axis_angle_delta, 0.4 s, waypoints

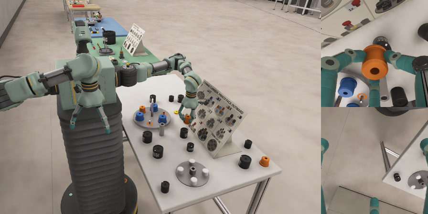R 383 -10 321, 0 0 -100, 0 100 0, 142, tips 0 -82 147, 71 41 147, -71 41 147. L 213 528 118, 1 1 -100, 100 4 1, 32, tips 0 24 146, 20 -12 146, -22 -13 146. Base. Camera 1183 -71 866, -79 34 -52, 37 93 5

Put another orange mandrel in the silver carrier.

right position: 0.0 0.0 0.0; rotation: 0.12 -0.98 -0.14 0.1; index: 0.0 0.0 0.0; middle: 0.0 0.0 0.0
left position: -13.5 -0.6 -1.8; rotation: -0.32 0.52 0.79 1.0; gripper: 1.7; thumb: 0.0 -1.1 -0.4; index: -1.3 0.8 -0.6; middle: 1.3 0.9 -0.6
base: 0.0 0.0 0.0
